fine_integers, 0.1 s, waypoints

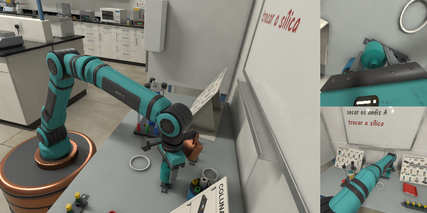R 834 -360 64, 0 0 -100, -58 81 0, 55. Camera 855 -831 588, -12 87 -49, 98 18 7
83367,-35978,6369,9613,-29881,-45,5538

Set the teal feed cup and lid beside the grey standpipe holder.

83393,-35931,5857,9605,-29890,-23,5046
